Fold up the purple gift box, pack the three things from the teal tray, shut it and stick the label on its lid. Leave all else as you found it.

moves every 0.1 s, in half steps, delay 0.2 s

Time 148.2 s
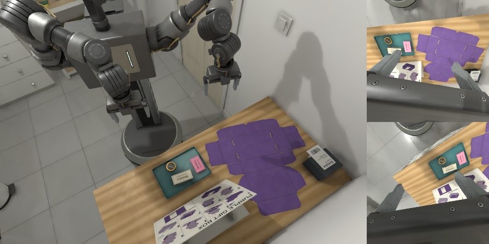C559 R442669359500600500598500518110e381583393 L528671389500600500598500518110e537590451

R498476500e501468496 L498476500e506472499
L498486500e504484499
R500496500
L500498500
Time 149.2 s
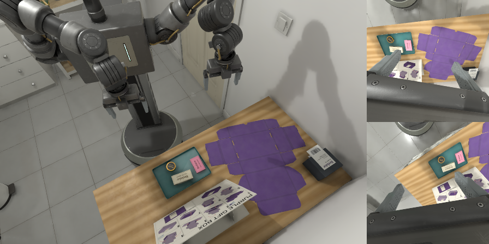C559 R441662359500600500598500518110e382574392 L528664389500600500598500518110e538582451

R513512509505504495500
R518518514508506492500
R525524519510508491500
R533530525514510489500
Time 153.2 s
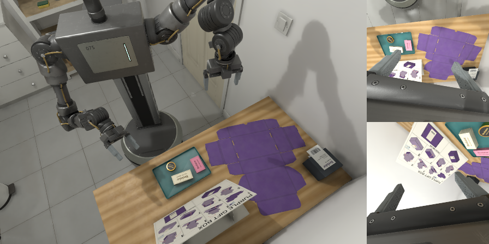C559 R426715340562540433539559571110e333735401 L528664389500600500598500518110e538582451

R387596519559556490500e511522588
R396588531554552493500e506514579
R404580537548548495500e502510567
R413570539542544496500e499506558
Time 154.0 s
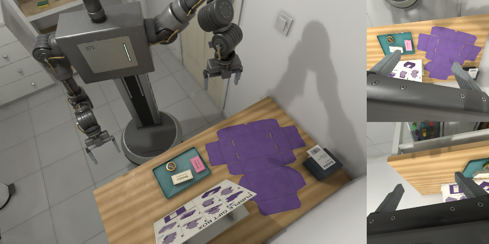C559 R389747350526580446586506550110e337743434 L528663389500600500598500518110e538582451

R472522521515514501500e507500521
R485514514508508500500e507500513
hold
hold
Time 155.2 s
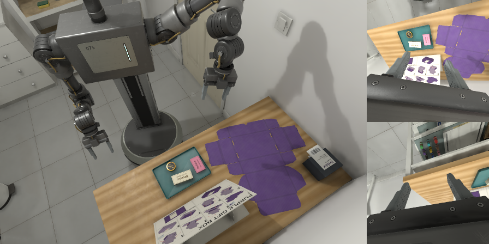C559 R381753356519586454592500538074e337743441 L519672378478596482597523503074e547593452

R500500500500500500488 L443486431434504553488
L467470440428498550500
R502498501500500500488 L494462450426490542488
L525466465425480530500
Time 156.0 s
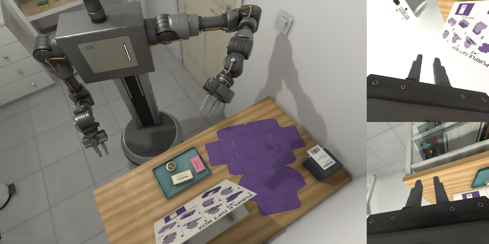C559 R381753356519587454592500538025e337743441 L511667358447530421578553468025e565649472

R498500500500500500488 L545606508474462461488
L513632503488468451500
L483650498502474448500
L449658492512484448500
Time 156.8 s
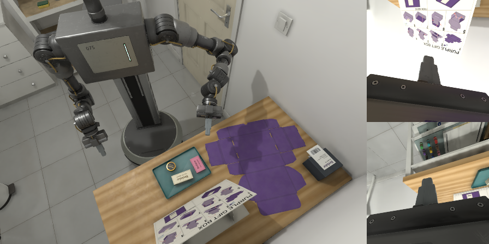C559 R381753356519587454592500538000e337743441 L512712357490530405599499489000e547701482

L356606499537504483500
L357594512539502493500
L363582520541500499500
L391560524533500500500e401550464
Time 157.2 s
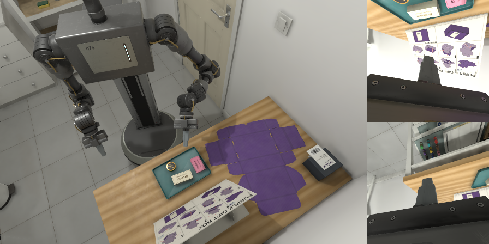C559 R381753356519587454592500538000e337743441 L486734356495551414598486486000e525725470

R500500500 L423538522525500502500e438528474
L445528521517500502500e457514484
L449524518515500503500e407530506
L445526521517500502500e408530510
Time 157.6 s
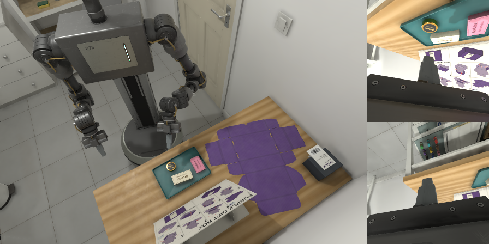C559 R381753356519587454592500538000e337743441 L467744360495567426598490484000e506736463

L427528532524500505500e412522502
L415528541528502506500e433512487
L411528548530502505500e424512491
L420522546528504504500e426510493
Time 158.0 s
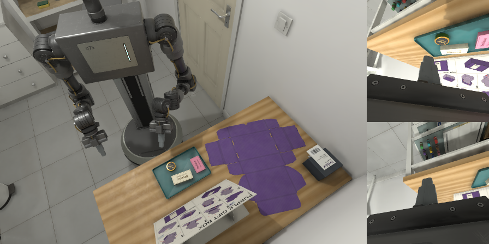C559 R381753356519586454592500538000e337743441 L455749365493576435598494482000e492741463

L448512531519502502500
hold
L495502503502500501500
hold
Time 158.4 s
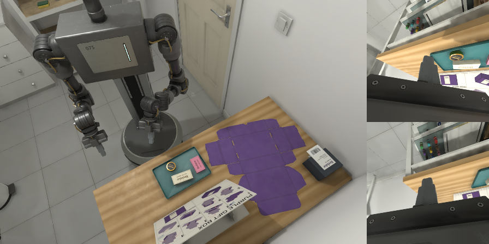C559 R381753356519587454592500538000e337743441 L442753372490585448598499480000e479742461

hold
hold
B500500501
B500500504
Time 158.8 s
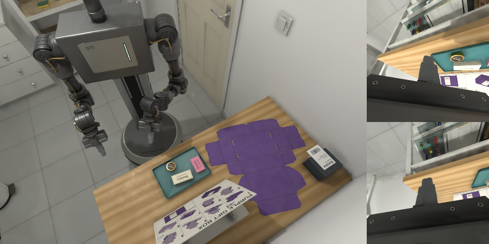C559 R381753356519587454592500538000e337743441 L442753372489585448598500480000e478743462

B500500510
B500500516
B500500522
R502500500 L502500500 B500500527
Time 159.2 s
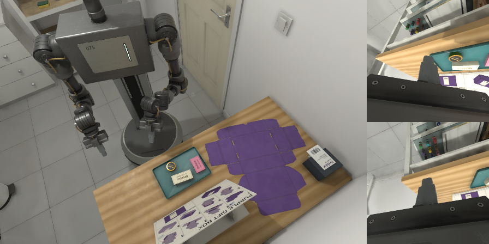C559 R383753356520587454592500540000e337743440 L443753373490585448598500482000e478743462

B500500532
L502500501 B500500537
B500500543
B500500548
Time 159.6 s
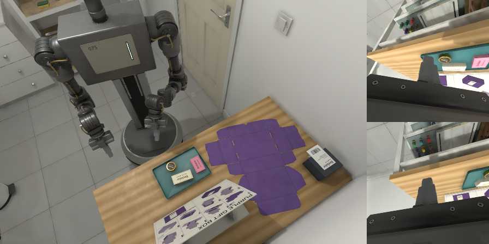C559 R392753354524587456588500547000e340743435 L451753376494585447599500490000e478743468

B500500553
B500500557
B500500561
B500500566
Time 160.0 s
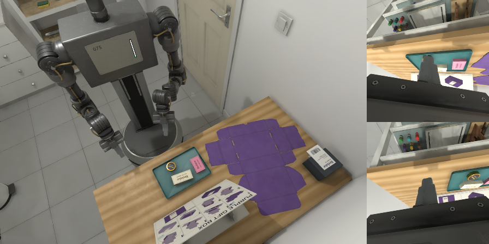C559 R408753354530587460581500559000e344743427 L463753384502585447600500504000e477743478

R502500501 B500500569
B500500573
B500500575
B500500579
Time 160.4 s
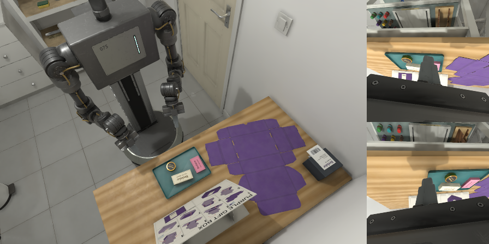C559 R430753357537587466568500573000e353743416 L478753397512585448597500523000e474743492

L500498502 B500500582
B500500585
B500500587
L500500500500498500500 B500500587
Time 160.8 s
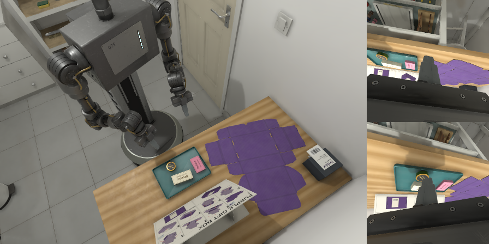C559 R455753366544587475549500587000e365743406 L492753416523585452590500544000e467743507

B500500589
B500500591
B500500592
B500500591
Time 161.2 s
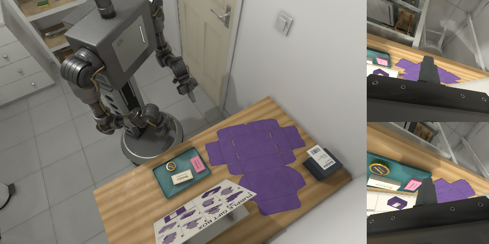C559 R478753382548587487526500597000e382743399 L502753440535585460575500566000e455743521

B500500591
L500500500 B500500591
B500500590
B500500589
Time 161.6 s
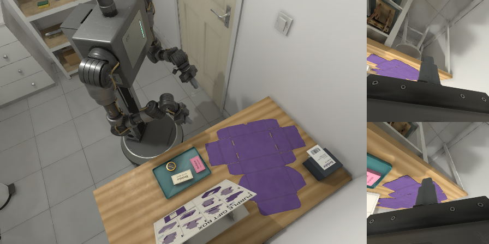C559 R498753404550587500500500600000e400743395 L506753466544585471555500583000e439743533

B500500588
B500500585
B500500584
B500500581
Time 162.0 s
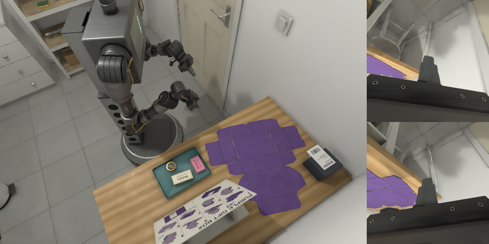C559 R511753430548587513475500597000e419743397 L503753492550585483533500594000e422743540

B500500577
B500500574
B500500572
B500500568
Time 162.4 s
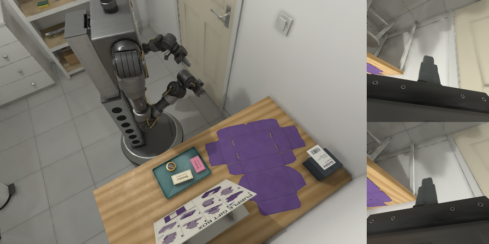C559 R517753455544587523453500588000e435743402 L495753514553585494510500599000e404743542

B500500562
B500500559
B500500554
B500500550
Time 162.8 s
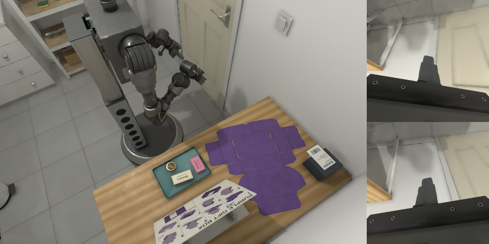C559 R517753477539587531437500578000e447743409 L484753530553585505491500600000e389743540

B500500545
L501500498 B500500539
R501500498 B500500534
B500500529
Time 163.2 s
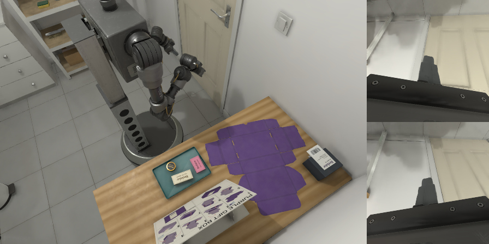C559 R514753493534587537427500568000e455743416 L474753541552585512477500597000e379743538

L500500500500502500500 B500500524
B500500518
R500498498 B500500512
B500500506
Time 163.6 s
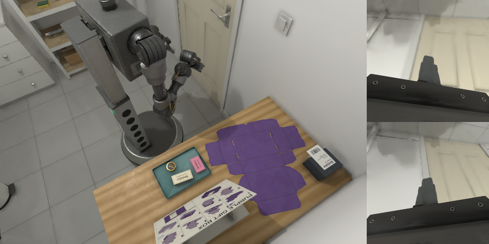C559 R512753501531587539422500562000e459743421 L468753546551585516470500595000e373743535

L502500500 B501500500
B505500492
B510500481
B516500471
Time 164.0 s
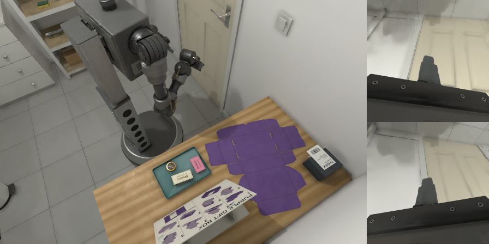C559 R512753502531586540421500561000e460743422 L468753547551585516469500595000e372743534

B521499461
R502502500 L502500500 B526499453
R501502498 B531498444
B535498439
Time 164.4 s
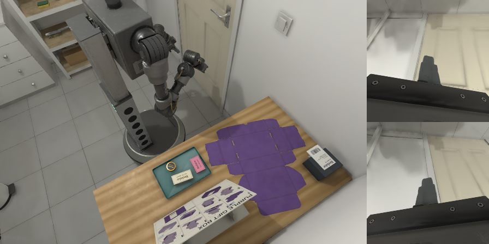C559 R520753497534587537427500568000e461743422 L480753545552585512478500598000e381743540

L502500500 B539498431
B542497427
B545497420
R501500498500502500500 L501500498 B546496418
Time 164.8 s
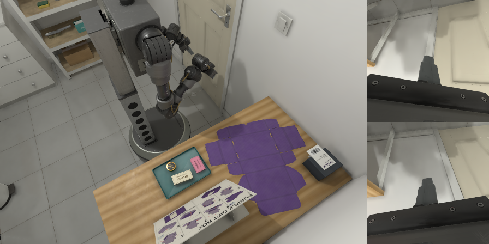C559 R536753484540587530440500580000e463743421 L505753539553585502496500600000e406743551

B547496417
B548496415
B548496416
B546496417
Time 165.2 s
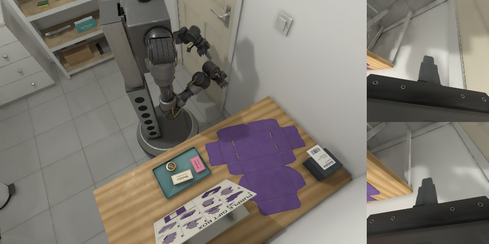C559 R552753462547587519462500593000e467743418 L536753523552585489520500598000e442743559

B545496420
B543497425
B541497430
B537497435
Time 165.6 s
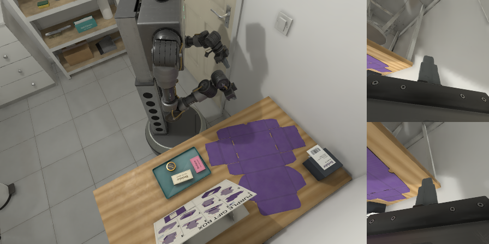C559 R563753438550587507485500599000e469743415 L561753500548585477543500590000e479743558

B533498441
B529498450
R499498502 B525498457
B519499467
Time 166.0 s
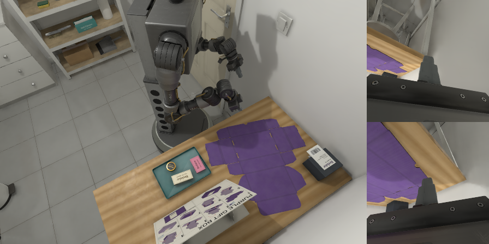C559 R567753417550587498504500600000e471743412 L577753479543585469559500581000e508743550

R500500502500498500500 L499500502 B513499477
B508499485
R499498502 L499498504 B503499490
B500499488
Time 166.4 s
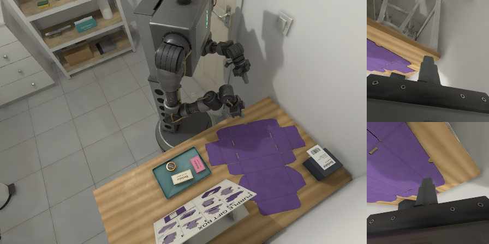C559 R568753408550587494512500599000e472743411 L584753468540585465565500576000e523743544

B500499476
R498500499 L498500499 B500499461
L499500496 B500499449
B500499438
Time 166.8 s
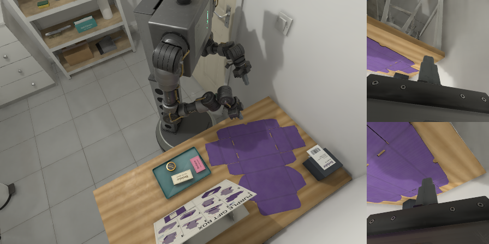C559 R565753404549587492516500599000e471743411 L583753464538585463569500572000e525743542

R498500499 B500499429
B500499424
L500500498 B499499422
B499499423
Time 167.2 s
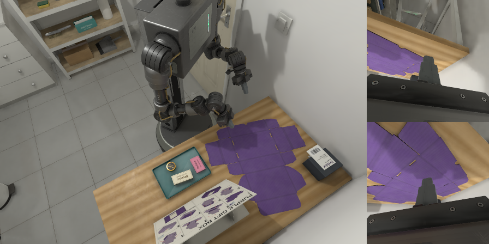C559 R549753390547587483534500594000e459743414 L578753446531585457581500559000e535743534

R500498500500502500500 B499499426
B500499431
R500500500 B500499439
B499499451
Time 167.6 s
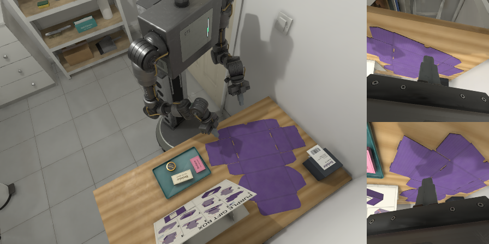C559 R528753378542587473554500584000e445743421 L568753426521585451592500540000e546743521

R500500502 L500500502 B499499464
L501500504 B499499476
R502498501
R504500499500498500500 L502500501
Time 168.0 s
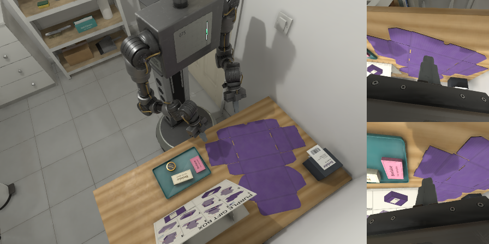C559 R513753373538587468565500576000e436743427 L560753415514585449596500527000e551743511

hold
hold
hold
hold
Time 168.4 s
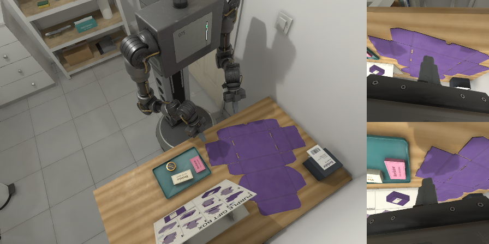C559 R513753372538587468565500576000e435743429 L560753414514585449596500526000e551743511

R503500497 L507500494 B500500500
R514506482496500499500 L543506473498494499500
R529512466492500500500 L582510448495490497500
R536516452492500500500 L608514429493486496500
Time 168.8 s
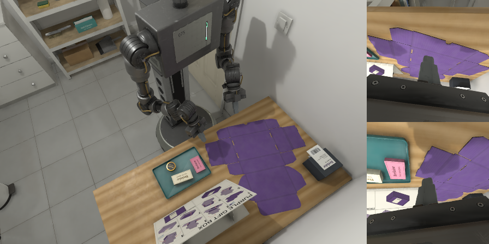C559 R513753372538587467565500576000e435743428 L560753414514585449596500527000e551743510

R541516449492498500500 L615514423493486496500
R540514451491498498500 L620512424490486494500
R540512453491498498500 L620512424490488494500
R538514454495496497500 L618512425491488496500
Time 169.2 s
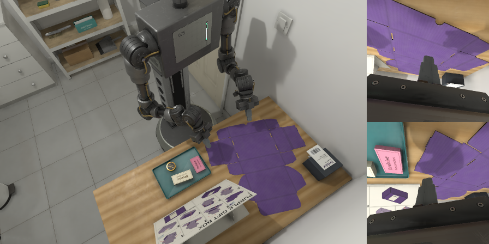C559 R520756363538585463565504576000e437742420 L580756401521582447594499535000e554742501

R540516453497494497500 L618512425491488496500
R540516453498494499500 L618512425491488496500
R538514452498494499500 L616512427491488496500
R538516452500492498500 L616512427491488496500
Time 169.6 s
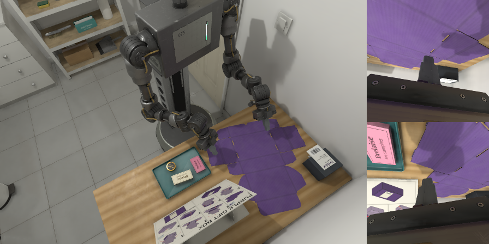C559 R528759355541583461562506578000e443742415 L602758387527578444591499542000e562739488

R536522454501490496500 L616512427488488495500
R533530459503490497500 L616512427488486495500
R527540467505492497500 L611520432488486495500
R519550477506492499500 L591546443490488494500
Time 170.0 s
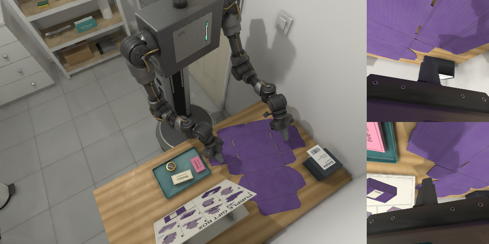C559 R535763346544582464558505581000e455741416 L624761373533574442587499549000e574733476

R509554487506494499500 L566572458493492496500
R503538495504496499500 L534560478
L515528492
hold
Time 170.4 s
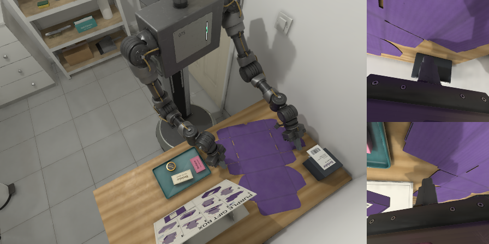C559 R538772341547583469554501584000e463740416 L640771362539570440584500555000e582724465

hold
hold
R500514502 L500514502
R501526506 L501524506
